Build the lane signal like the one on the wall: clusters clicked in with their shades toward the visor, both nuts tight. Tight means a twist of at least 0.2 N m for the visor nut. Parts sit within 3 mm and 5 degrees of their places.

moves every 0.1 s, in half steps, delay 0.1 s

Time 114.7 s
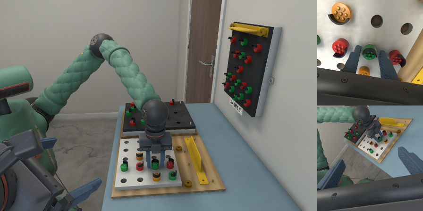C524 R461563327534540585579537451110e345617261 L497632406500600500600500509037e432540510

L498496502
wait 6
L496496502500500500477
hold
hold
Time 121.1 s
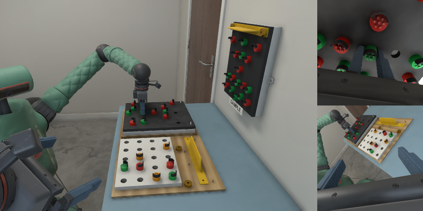C524 R461563327534540585578537451110e344617261 L479625501500600500509500400026e409567607

hold
hold
L496496502
L496488502
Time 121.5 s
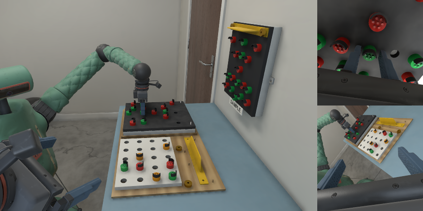C524 R461563327534540585578537451110e344617261 L479624501500600500508500400037e409567606

L498456502e498482488
L498426494500498500500e496468480
L494432458500492500500e512460458
L488466420500486500500e534460436
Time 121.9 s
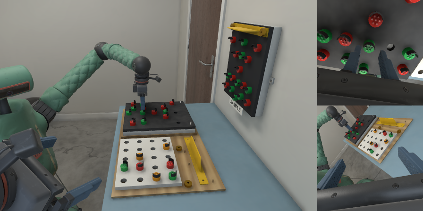C524 R461563327534540585579537451110e344617261 L479614500500600500509500400037e407563605

L488490396500482500500e546458420
L488496390500480500500e548460414
L486498388500480500500e546462410
L486498390498480500500e542464408
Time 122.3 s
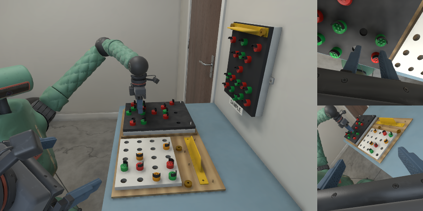C524 R461563327534540585578537451110e344617261 L477612478500600500522500403037e414554591

L486496390498480498500e540466406
L486496392498480498500e538470402
L486498392500482500500e536472400
L488498390500480500500e534474394
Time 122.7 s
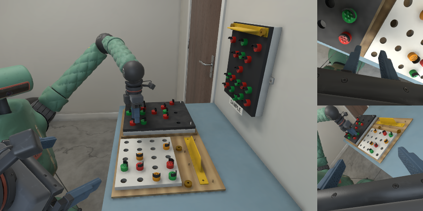C524 R461563327534540585579537451110e344617261 L474612455500600500536500407037e421546572

L488498390498480500500e530476394
L486498390498480500500e526480392
L486498392498482500500e524482392
L486498390498482498500e520486388
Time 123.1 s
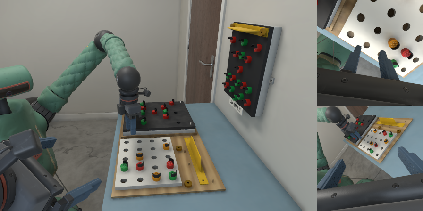C524 R461563327534540585579537451110e344617261 L472612431500600500549500413037e425540551

L486504394500480498500e518492390
L486514396500480500500e518498388
L490536416498482500500e520506406
L494552444498486500500e522512432
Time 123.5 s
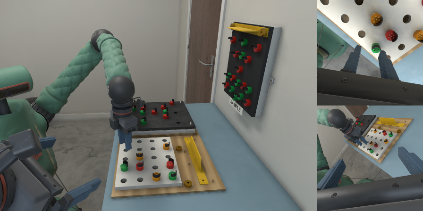C524 R461563327534540585579537451110e345617261 L469614409500600500561500421037e428537529

L496540476498490498500e518514460
Le510510482
L496498502
hold
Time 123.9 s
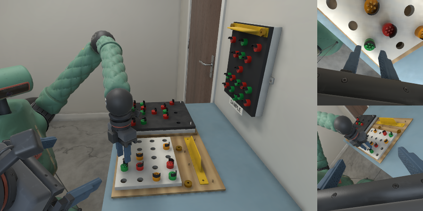C524 R461563328534540585579537451110e345617261 L469621404501600500566499424037e430538522

L498502500
L498528502500502500500
L498552504e524522484
L498554504e522520482
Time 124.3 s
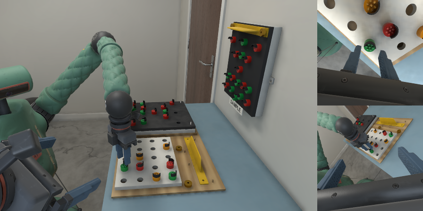C524 R461563327534540585579537451110e345617261 L468625404501600500565500424037e430539522

L498538502500500500500e518516482
L498516502
hold
L498496502
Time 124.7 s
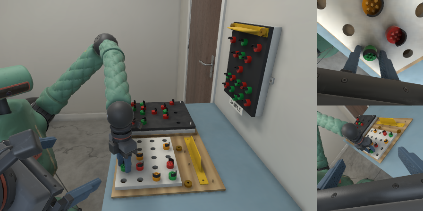C524 R461563327534540585579537451110e344617261 L469632404500600500565500424037e433541521

hold
L498498500500500500477
hold
hold
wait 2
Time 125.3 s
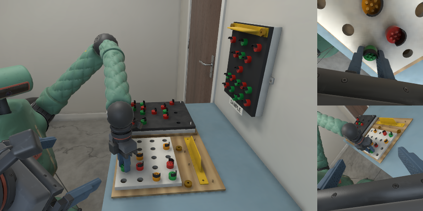C524 R461563327534540585579537451110e345617261 L469633404500600500565500424027e433541520

hold
L498490502
L498456502
L498420506500502500500e486486502
L504404524500508500500e484486520
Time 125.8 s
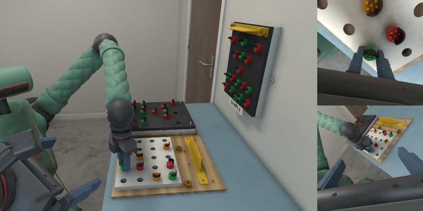C524 R461563327534540585578537451110e345617261 L469629404500600500565500424026e432540521

L514412548500516500500e490494540
L526438578500520500500e500508564
L532464598500522500500e504518578
L532484608500522500500e506526584
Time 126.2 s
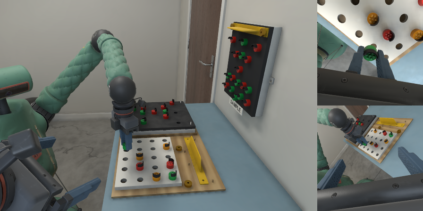C524 R461563327534540585579537451110e345617261 L472612413501600500557500418026e428538531

L528494610500520500500e502526584
L520496612502520500500e498528588
L510498614502522500500e492528590
L500498616500522500500e484528592
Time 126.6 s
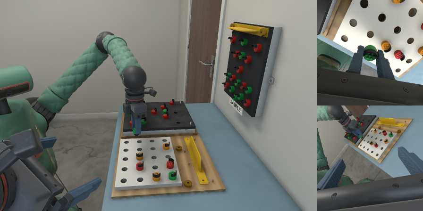C524 R461563327534540585579537451110e344617261 L478611435500600499544499410026e427542552

L490498616500522500500e478528596
L478496614500520500500e472528594
L470496612502520500500e466530592
L466498610502522500500e460532592
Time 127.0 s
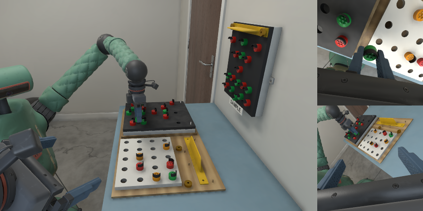C524 R461563327534540585579537451110e344617261 L477611459500600499529499404026e421548574

L464500608502522500500e458534590
L466506600500520500500e460536582
L470510586500516500500e466536568
L482508550500510502500e484522536
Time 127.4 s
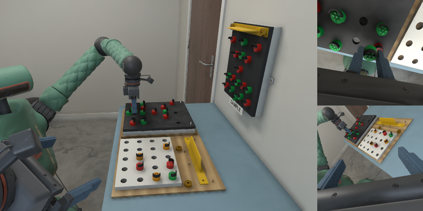C524 R461563327534540585579537451110e344617261 L470612482501600499514499401026e411555594

L492502518e500508508
Le508500494
L498498500
L498502502
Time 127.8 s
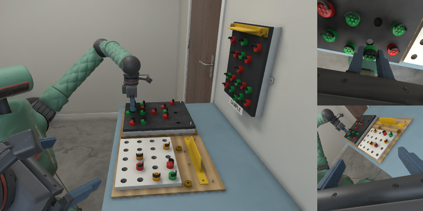C524 R461563327534540585578537451110e344617261 L468613488500600500509500400026e408557600

L498526502
L498552502500502500500
L498552502
L498536502e514510496
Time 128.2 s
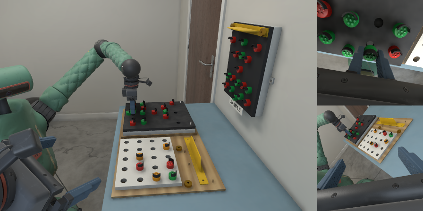C524 R461563327534540585579537451110e344617261 L468618488500600500509500400026e410560600

L498524500
L498528500
L498526500
L498530500
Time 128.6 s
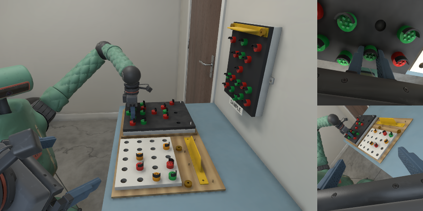C524 R461563327534540585579537451110e344617261 L468624488500600500509500400026e411561601

hold
L498530500
hold
hold
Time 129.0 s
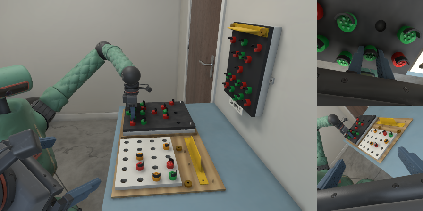C524 R461563327534540585579537451110e344617261 L468625488501600500509500400026e411562601

L498514500
L498502500
L498496500e502494494
L498492500500500500500e502492492
hold
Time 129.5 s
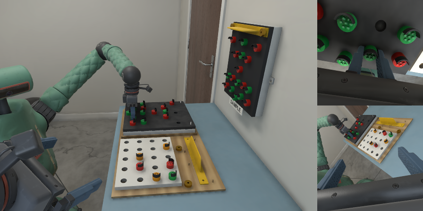C524 R461563327534540585578537451110e345617261 L468625488500600500509500400026e411562601

hold
hold
hold
L498494500500500500511
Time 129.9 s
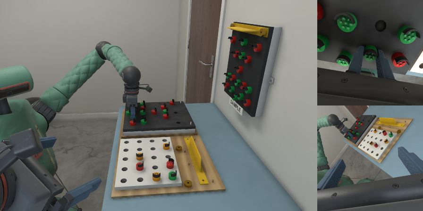C524 R461563327534540585579537451110e344617261 L468625488500600500509500400026e411561601

hold
hold
hold
L498496502
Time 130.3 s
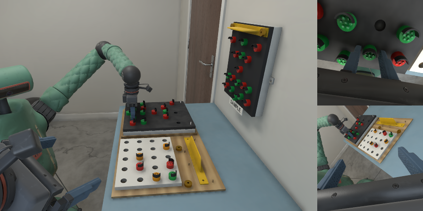C524 R461563327534540585579537451110e344617261 L468624488500600500509500400037e411561601

L498490502
L498456502
L498426494500502500500e496476484
L504434460500512500500e518470458
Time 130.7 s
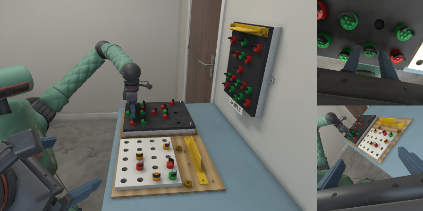C524 R461563327534540585579537451110e344617261 L468619488500600500509500400037e410561600

L512464422500522500500e550476430
L518490398500528500500e568486414
L518498394500530500500e570490408
L516498396500532500500e566494408
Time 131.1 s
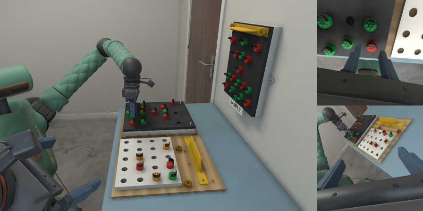C524 R461563327534540585578537451110e344617261 L471612471500600500493500400037e417555589

L516496394500532500500e568498402
L516498396498530498500e562502404
L518498392498530498500e560504400
L518498392500532500500e560510396
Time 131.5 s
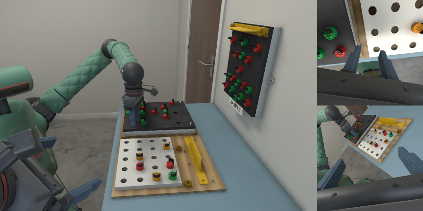C524 R461563327534540585579537451110e344617261 L475612449500600500471500404037e429554570

L518496392500532500500e556512394
L518498394498530498500e550514396
L516498396498530498500e544516394
L516504396500530500500e544522392
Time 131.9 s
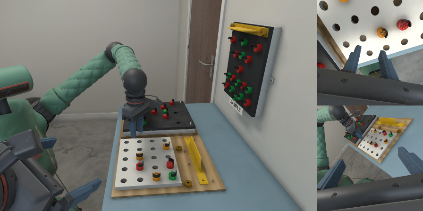C524 R461563327534540585578537451110e344617261 L479612426500600500450500413037e439555549

L516516398500530500500e542530394
L514538422498528498500e538536418
L508554448498526498500e534542444
L504538476
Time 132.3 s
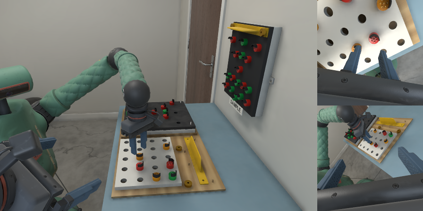C524 R461563327534540585579537451110e345617261 L482618407500600500433500426037e446559530

L500512494500504500500
hold
hold
L498528502
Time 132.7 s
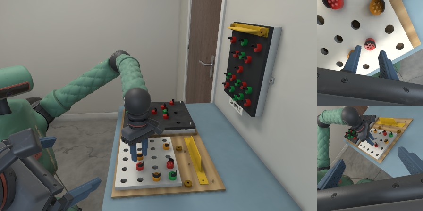C524 R461563327534540585579537451110e345617261 L482621405500600500430500429037e449562527

L498556504
L498558504
L498536502e512518492
L498516502
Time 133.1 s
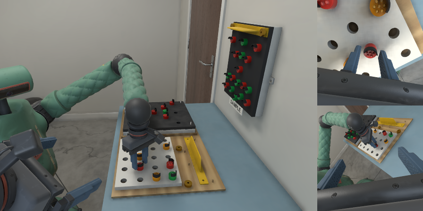C524 R461563327534540585578537451110e345617261 L483631405500600500430500429037e451566528

hold
hold
hold
L498496500500500500477
hold
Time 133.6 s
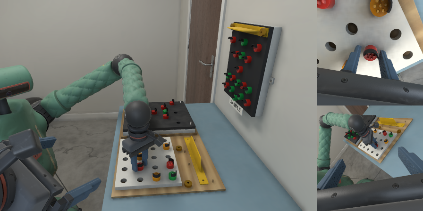C524 R461563327534540585579537451110e344617261 L483633405500600500430500429037e451567528

hold
L498498502
L498490502
L498456502
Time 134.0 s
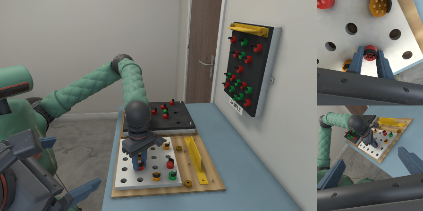C524 R461563327534540585579537451110e344617261 L482632405500600500430500429026e451567528

L498420506498498498500e486474492
L498406524498488498500e476462506
L498410546500478500500e472462524
L502434576500470500500e474474550
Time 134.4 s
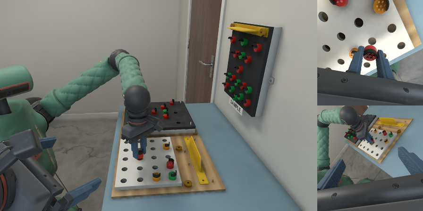C524 R461563327534540585579537451110e344617261 L482618408501600500434500425026e448561529

L502462596500468500500e476484570
L502484610500468502500e476492582
L502492610500470502500e474496582
L500496612500470500500e470500584
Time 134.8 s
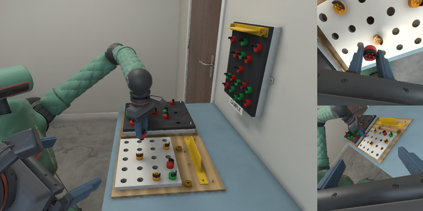C524 R461563328534540585579537451110e345617261 L483611428500600500452500412026e441556545

L498498612500470500500e468502584
L496496610500468500500e466502582
L494498608502470500500e464502576
L492498610502470500500e460504578
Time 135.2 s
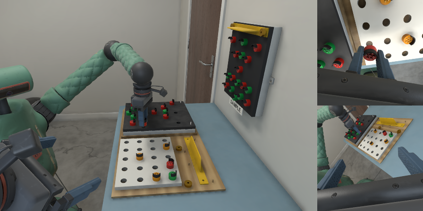C524 R461563327534540585579537451110e344617261 L483611451501600499473499404026e433555565

L492498610500470500500e458508576
L492496610500468500500e454510576
L490500610500468500500e454512574
L490506598500472500500e460514562
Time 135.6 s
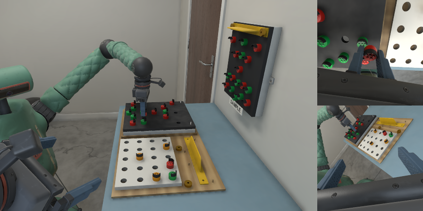C524 R461563327534540585579537451110e344617261 L482611474501600499495500400026e422556583

L492510584500476500500e466514552
L496508552500486502500
L496502518
L498500502502500500500
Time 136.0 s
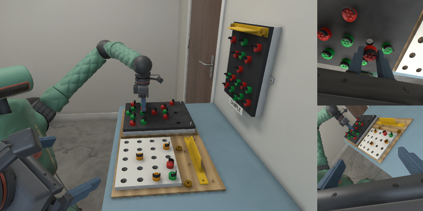C524 R461563328534540585579537451110e344617261 L481613488500600499509499400026e414559595

hold
L498502502
L498526504
L498552502500502500500
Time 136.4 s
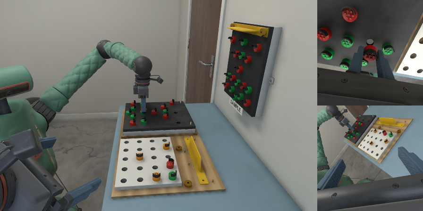C524 R461563327534540585579537451110e344617261 L481614488500600500509500400026e414559595

L500550502e518518500
L498532500e512508496
L496526500e510508496
L498530502
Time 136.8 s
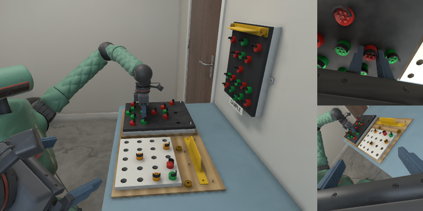C524 R461563327534540585579537451110e344617261 L481623488500600500508500400026e416562596

L498526502
L498528502
L498530502
hold
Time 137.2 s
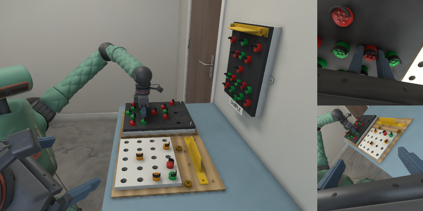C524 R461563327534540585579537451110e344617261 L481625488501600500508500400026e417563596

hold
hold
L498514502
L498502502
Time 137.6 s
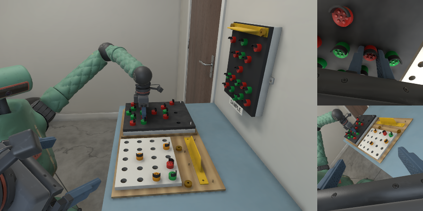C524 R461563327534540585579537451110e345617261 L481625488501600500508500400026e417563596

L498496502
L498492502
hold
hold
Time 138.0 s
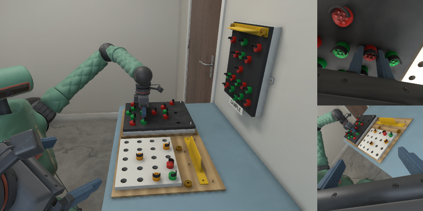C524 R461563327534540585578537451110e345618261 L481625488500600500508500400026e417564596

hold
hold
L498492502500500500511
L498494502
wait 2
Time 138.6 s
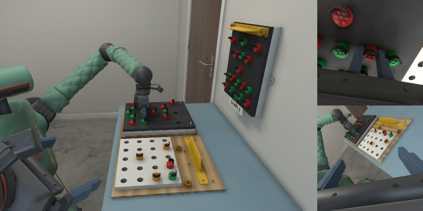C524 R461563327534540585579537451110e344617261 L481625488500600500508500400032e417563597

L498498500
L498490500e504494492
L498456502e496482490
L500424496500498500500e494472482
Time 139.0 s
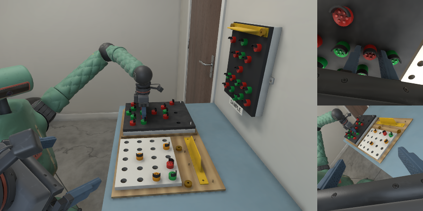C524 R461563327534540585578537451110e344617261 L481624488500600500508500400037e417563596

L510436462500492500500e516468454
L526466424500484500500e542470422
L536490402500480500500e556474404
L538498400500478500500e554478400
